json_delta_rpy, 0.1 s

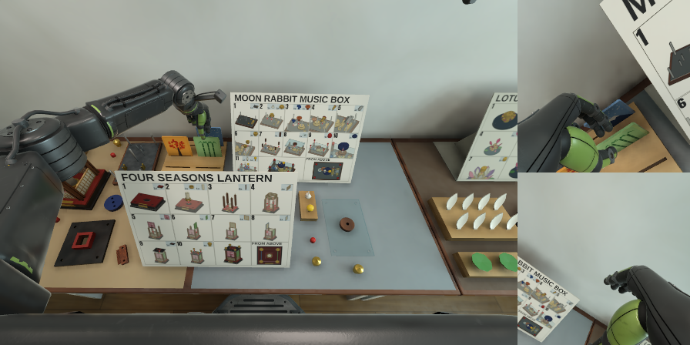R 529 -291 571, -1 0 -100, 100 0 -1, 96, tips 15 -12 123, 21 106 124, 4 106 125, -13 107 122, -28 104 102. L 638 184 139, -21 1 -98, -98 2 21, 20, tips 15 -30 124, 24 -64 125, 6 -65 125, -10 -40 66, -21 -39 59. Base. Head 0 55. Camera 97 -1 682, 57 0 -82, 0 -100 0

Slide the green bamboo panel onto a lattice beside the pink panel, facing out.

{"left": {"position": {"x": 0.8, "y": 0.5, "z": -10.0}}}
